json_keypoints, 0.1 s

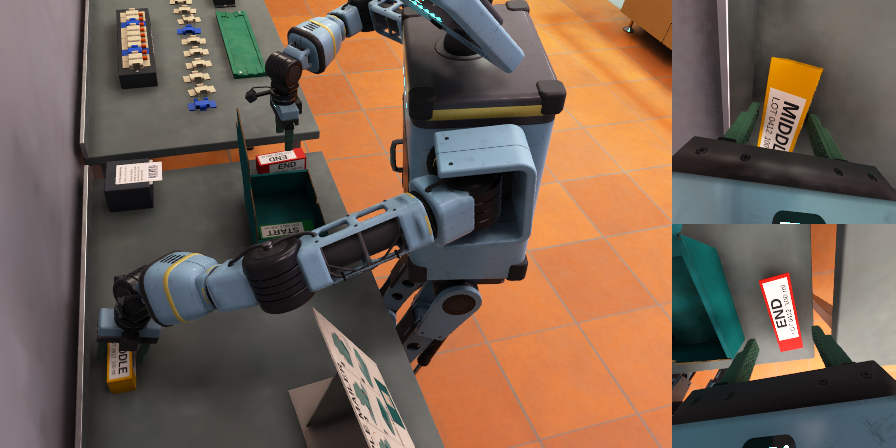R 369 -317 912, -1 1 -100, 38 -92 -1, 75. L 633 340 830, 32 10 -94, -90 -27 -34, 66. Base. Camera 235 967 1876, -1 -71 -71, -100 -4 6
{"right": {"points": [370.2, -318.1, 1032.3, 351.4, -273.6, 912.7, 387.5, -361.1, 911.9]}, "left": {"points": [594.0, 327.3, 942.6, 594.1, 328.2, 815.1, 671.6, 351.1, 844.3]}, "base": [0.0, 0.0, 0.000]}

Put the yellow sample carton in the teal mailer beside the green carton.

{"right": {"points": [370.2, -318.1, 1032.1, 351.3, -273.7, 912.5, 387.5, -361.1, 911.7]}, "left": {"points": [593.5, 328.3, 942.6, 595.0, 329.5, 815.7, 669.7, 351.7, 843.9]}, "base": [0.0, -0.1, 0.000]}
